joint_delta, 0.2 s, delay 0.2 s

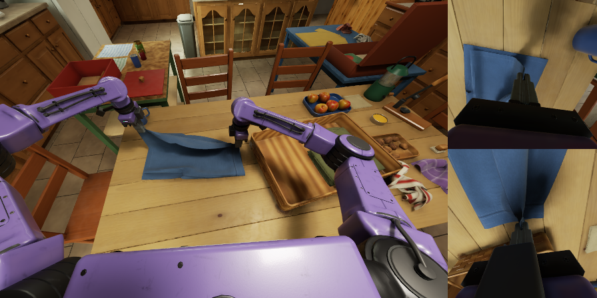R joints 74 30 100 89 -68 -112 2, 531 -97 91, 1 0 -100, 100 4 1, 3. L joints 113 46 52 76 -46 -85 -41, 603 341 144, 6 0 -100, 100 4 6, 3. Torso joints 708. Base. Camera 122 -4 652, 57 -4 -82, -6 -100 0

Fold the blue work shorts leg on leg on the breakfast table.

R528540501594557460575499 L623589473654513429585497 B500500500
